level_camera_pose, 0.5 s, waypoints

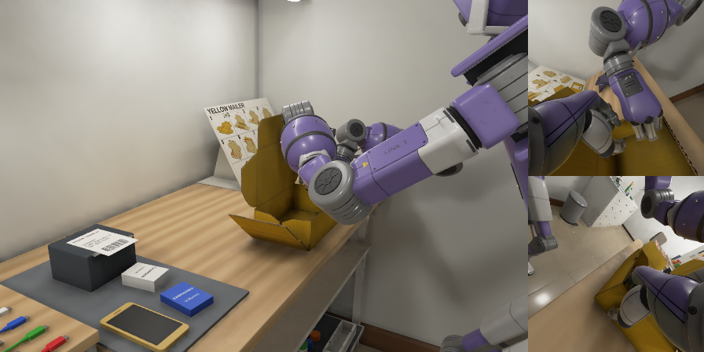R 183 407 1077, -23 97 8, -33 0 -94, 3, tips 17 38 123, 20 57 125, 5 55 122, -12 53 120. L 126 336 1074, 0 100 0, -29 0 -96, 25, tips 15 -27 124, 21 -66 126, 3 -68 127, -12 -66 122. Base. Camera 1214, 0 28 96, 100 0 0
R546602519477597508467500406003t500500500i500500500m500500500r500500500 L532584519500600500471500404025t500500500i500500500m500500500r500500500 B500500500

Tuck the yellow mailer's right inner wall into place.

R546602519477597508467500406000t501531485i500480491m500491495r500499500 L532583519500600500469500405023t500499501i500499499m501502499
